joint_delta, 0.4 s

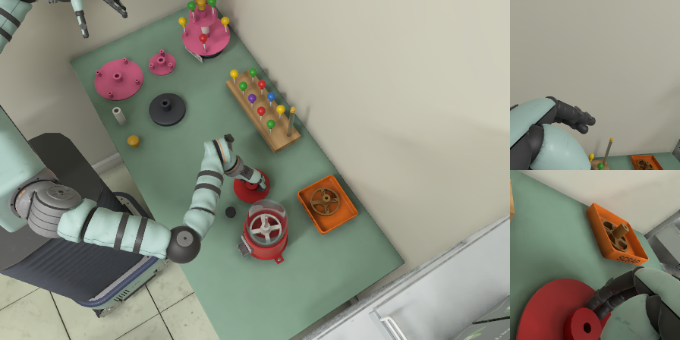R joints 50 64 -54 95 73 -110 140, 525 -394 25, 0 0 -100, 46 -89 0, 38, tips 13 14 105, 18 65 106, 3 64 105. L joints 94 44 -23 113 -134 97 -105, 405 -27 523, -6 -85 -53, -100 8 -2, 81, tips 13 10 103, 18 -89 104, 3 -89 105. Torso joints 267. Camera 201 -787 1335, 25 30 -92, 75 -66 0

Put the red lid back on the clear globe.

R498499499500496503501480t500508499i500492499m500494499
